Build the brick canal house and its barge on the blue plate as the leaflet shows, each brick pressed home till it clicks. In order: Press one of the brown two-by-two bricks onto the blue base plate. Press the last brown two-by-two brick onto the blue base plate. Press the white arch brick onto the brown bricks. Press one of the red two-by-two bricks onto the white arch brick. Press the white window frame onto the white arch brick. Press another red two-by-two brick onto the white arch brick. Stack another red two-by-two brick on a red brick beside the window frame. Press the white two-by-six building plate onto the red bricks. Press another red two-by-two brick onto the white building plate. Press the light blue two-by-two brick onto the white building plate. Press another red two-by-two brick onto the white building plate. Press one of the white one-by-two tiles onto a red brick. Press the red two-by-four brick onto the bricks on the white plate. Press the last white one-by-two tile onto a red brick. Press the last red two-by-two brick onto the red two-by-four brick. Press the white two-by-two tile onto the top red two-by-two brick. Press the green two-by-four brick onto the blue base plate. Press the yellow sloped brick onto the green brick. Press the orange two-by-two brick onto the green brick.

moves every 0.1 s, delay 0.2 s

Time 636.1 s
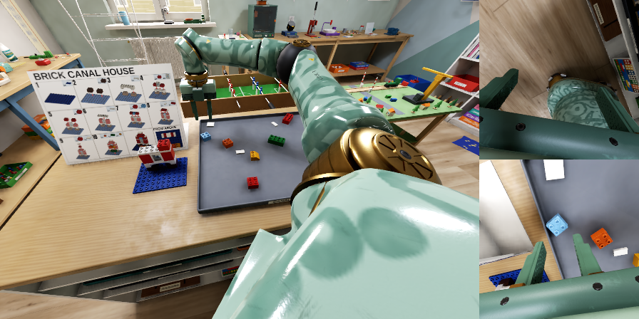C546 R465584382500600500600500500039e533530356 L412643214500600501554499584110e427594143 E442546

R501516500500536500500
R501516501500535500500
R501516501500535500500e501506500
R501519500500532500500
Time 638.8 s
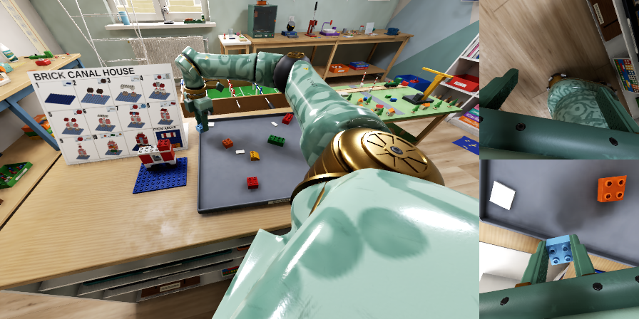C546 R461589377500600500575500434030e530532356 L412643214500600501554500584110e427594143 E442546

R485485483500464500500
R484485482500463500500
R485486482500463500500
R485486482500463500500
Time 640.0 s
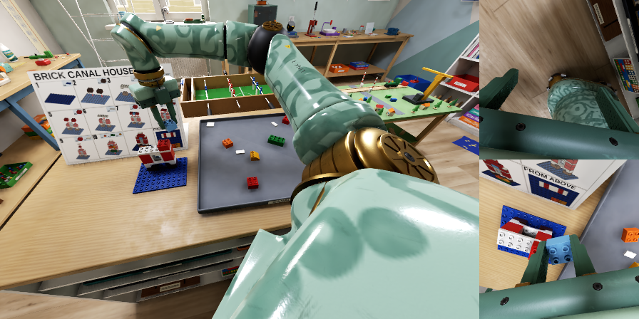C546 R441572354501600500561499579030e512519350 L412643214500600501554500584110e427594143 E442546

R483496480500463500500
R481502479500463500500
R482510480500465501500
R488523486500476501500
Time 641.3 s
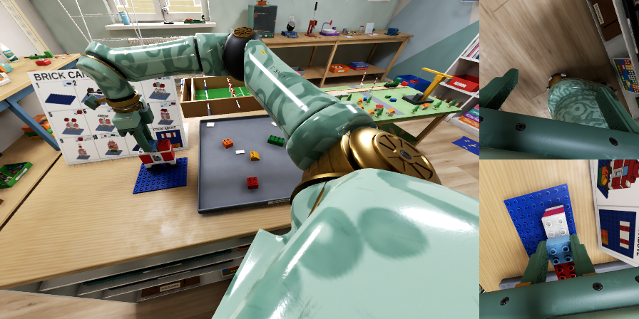C546 R429583341501600500481500598030e502522347 L412643214500600501554499584110e427594143 E442546

R503500500500499500500
R501500500
R500501501
R500503500
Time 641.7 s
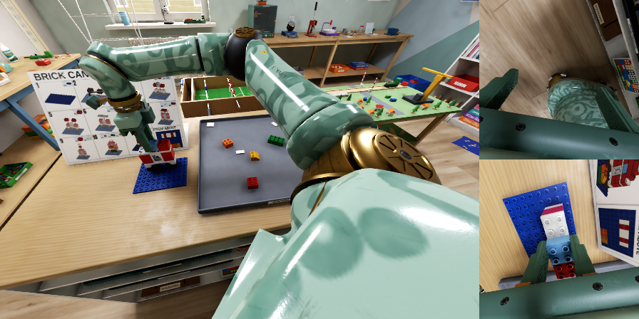C546 R430583342501600500480500598030e503522347 L412643214500600501554499584110e427594143 E442546

R500505500
R500507500
R500508500
hold
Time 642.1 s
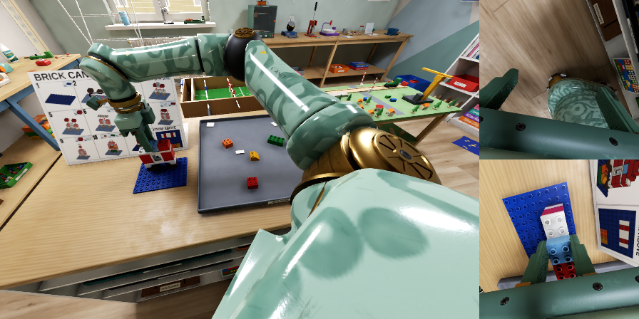C546 R430584342501600501480500598030e502523347 L411643215500600501554499584110e426594143 E442546

hold
R501503500
R501501500
hold
hold
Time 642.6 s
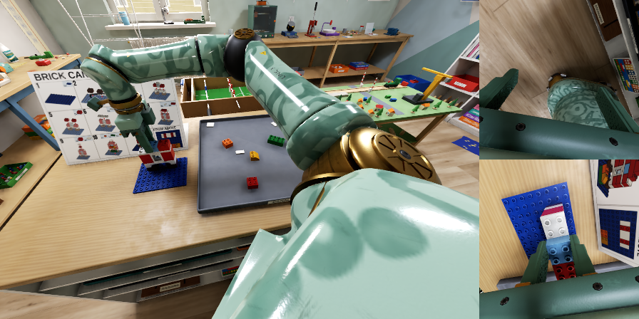C546 R430584342501600501480500598030e502523347 L412643215500600501554499584110e427594143 E442546

R500500499500500500513
hold
hold
hold
R501491500
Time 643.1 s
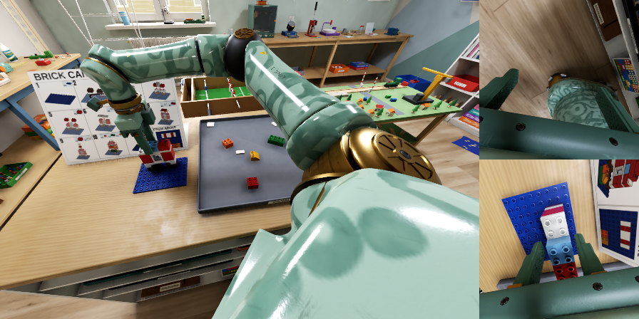C546 R430584341501600501480500598043e502523347 L412643214500600501554499584110e427594143 E442546

R501475500
R513469497499495502500
R534477491499487503500
R552491488498478504506
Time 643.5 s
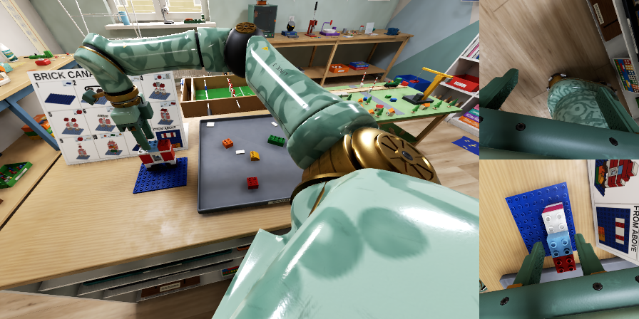C546 R432576341500600500477500597043e505519348 L412643214500600501554499584110e427594143 E442546

R559501487497470505500
R560509486496466506500
R560513485495465505500
R561515484494465505500
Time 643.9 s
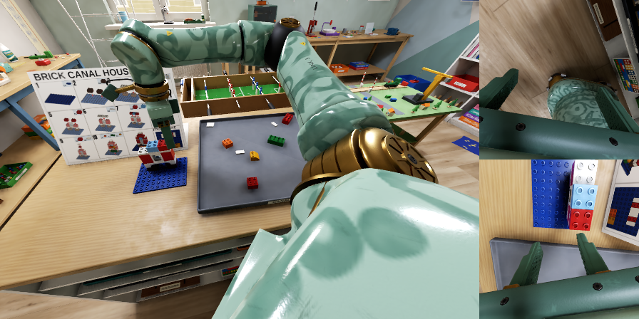C546 R455575336493600496442499581049e530521354 L412643214500600501554499584110e427594143 E442546

R561517484494465504500
R560519484493465503500
R560521484493464502500
R560523485492464501500
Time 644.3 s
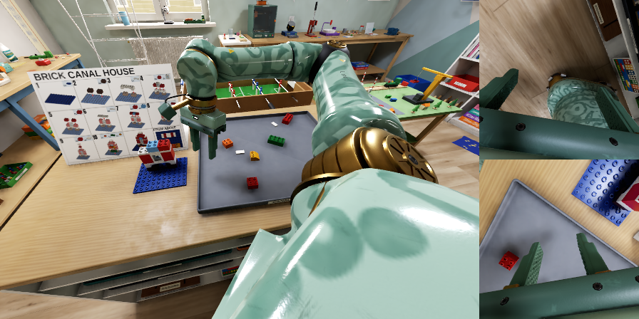C546 R480582330491598483410499543049e556531353 L411643214500600501554499584110e427594143 E442546

R560526485492465500500
R552528487493471499500
R539528491496482499500e528516482
R523521494498491499500e518511488
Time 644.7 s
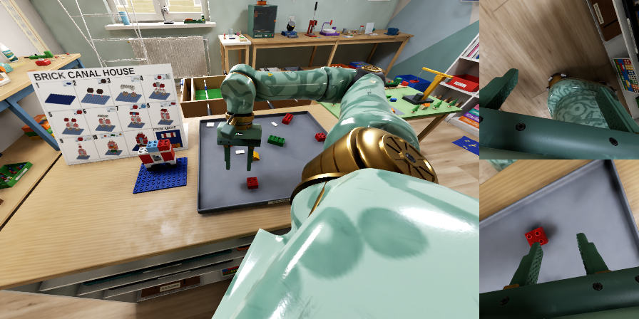C546 R503593325501596471400499496049e576541345 L411643214500600501554499584110e427594143 E442546

R510510497
R503502499
hold
hold
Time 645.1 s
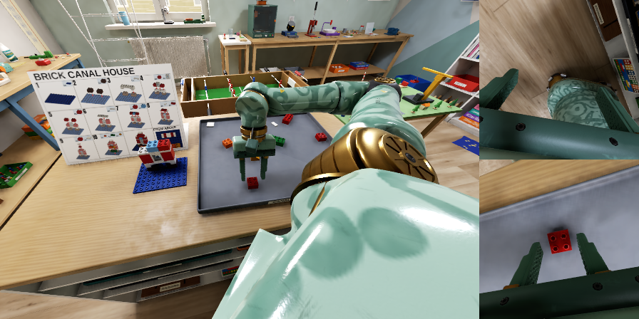C546 R510598323504595469401500488049e581543342 L412643214500600501554499584110e427594143 E442546

R500508500
R501516500
R501514500
R501507500500500500470
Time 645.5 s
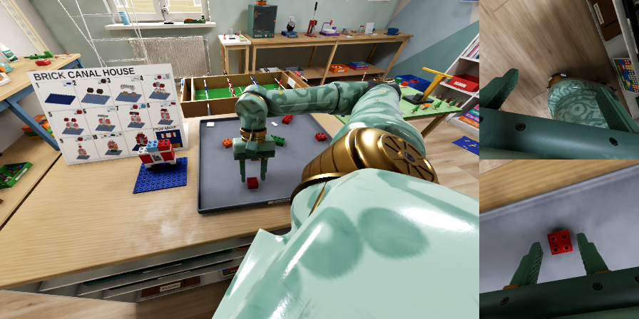C546 R510601323504595469401500488049e580543342 L412643214500600501554500584110e427594143 E442546

hold
R500500500
hold
hold
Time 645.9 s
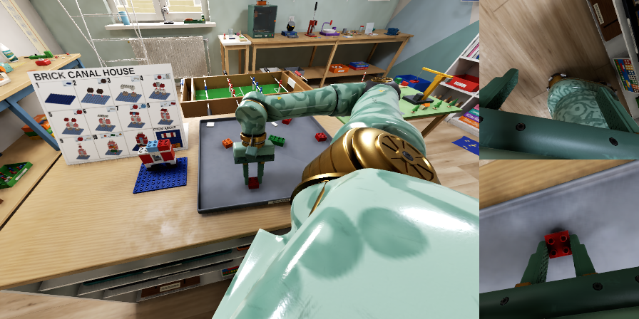C546 R510603323504595469401500488030e580543342 L412643214500600501554499584110e427594143 E442546

hold
R493488501500502500500
R484476503500505500500
R468470506500514500500
R454471508500523500500
R445472510500529501500
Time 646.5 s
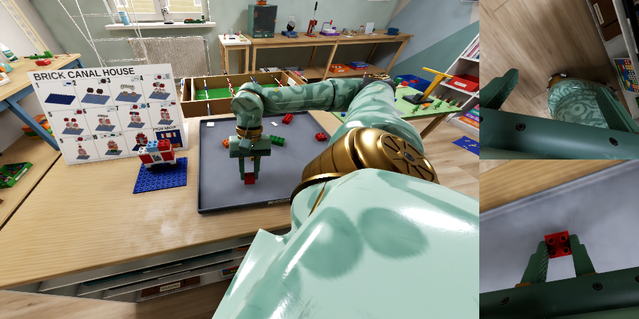C546 R503595325501595469400501498030e575541345 L412643214500600501554500584110e427594143 E442546

R443475510500531501500
R442477511500532501500e461479514
R442478511500532501500
R442479512501532501500
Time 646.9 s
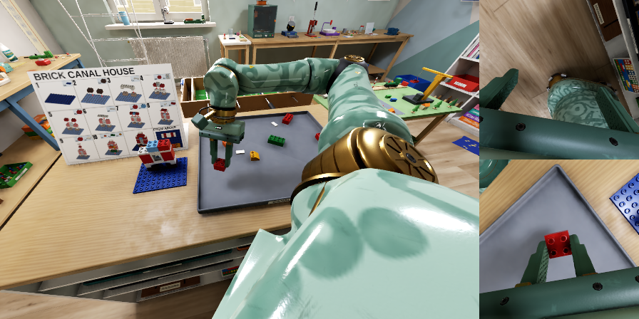C546 R479585329489595472409501541030e558532353 L412643214500600501554500584110e427594143 E442546

R442480512501532501500
R441481512500532501500
R441482513500532501500e455483499
R441483513501532501500
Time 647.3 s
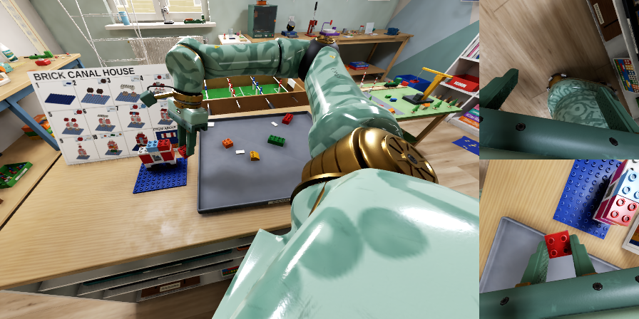C546 R454577334477595480436501577030e539525355 L412643214500600501554500584110e427594143 E442546

R442484513501531501500
R447493512501524501500
R454503510501516501500
R472519506501508501500
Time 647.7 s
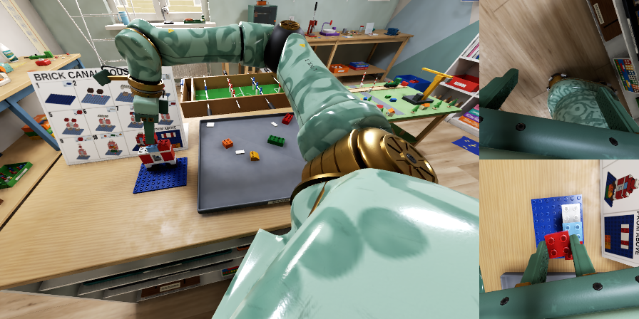C546 R430571339471595491473501596030e519520352 L412643214500600501554500584110e427594143 E442546

R490530503
R501527502
R504516502
R503506500
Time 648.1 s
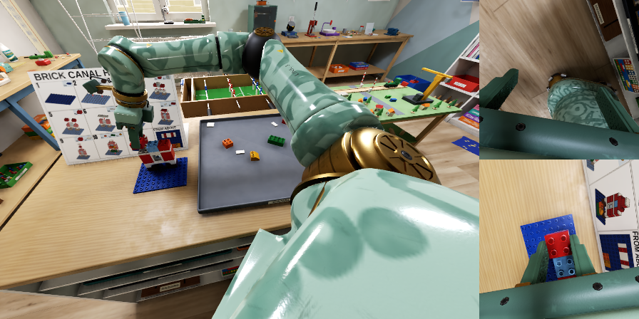C546 R423581340470595494480500598030e512524351 L412643214500600501554500584110e427594143 E442546

hold
hold
R502501500
R503500499
R504500499
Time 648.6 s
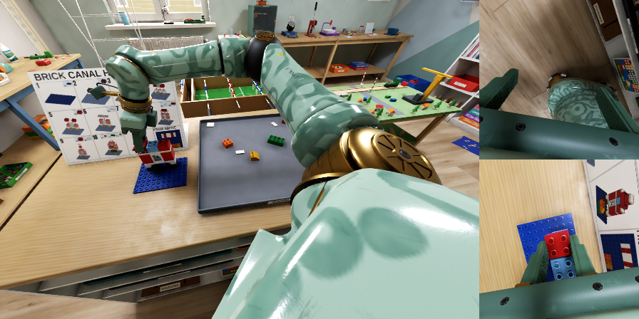C546 R423582340469595494480500598030e513525352 L411643214500600501554499584110e427594143 E442546

R504501499
R502501500
R500501501
R500503501
